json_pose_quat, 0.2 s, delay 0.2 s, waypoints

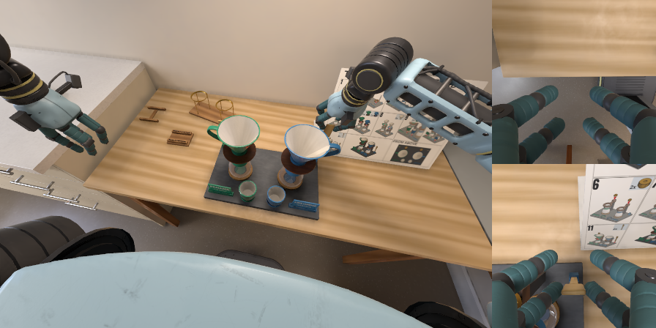R 551 -159 973, 37 -1 -93, -1 -100 1, 30, tips 19 -23 131, 19 23 131, -19 18 131, -19 -19 131. L 303 438 1020, 0 0 -100, -1 -100 0, 30, tips 18 23 131, 19 -23 132, -19 -17 131, -19 17 131. Base. Head 12 57. Camera 121 15 1342, 53 11 -84, 20 -98 0
{"right": {"position": [0.551, -0.159, 0.973], "rotation": [0.005, 0.982, -0.004, 0.188], "gripper": 0.030, "thumb": [0.019, -0.023, 0.131], "index": [0.019, 0.023, 0.131], "middle": [-0.019, 0.018, 0.131], "ring": [-0.019, -0.019, 0.131]}, "left": {"position": [0.303, 0.438, 1.020], "rotation": [0.001, 1.000, -0.007, -0.001], "gripper": 0.030, "thumb": [0.018, 0.023, 0.131], "index": [0.019, -0.023, 0.132], "middle": [-0.019, -0.017, 0.131], "ring": [-0.019, 0.017, 0.131]}, "base": [0.000, 0.000, 0.000], "head": [0.202, 1.001]}

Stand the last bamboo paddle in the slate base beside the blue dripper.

{"right": {"position": [0.546, -0.159, 0.968], "rotation": [0.003, 0.986, -0.004, 0.165], "gripper": 0.031, "middle": [-0.019, 0.016, 0.131], "ring": [-0.019, -0.017, 0.131]}, "left": {"thumb": [0.019, 0.022, 0.130], "ring": [-0.019, 0.018, 0.131]}}
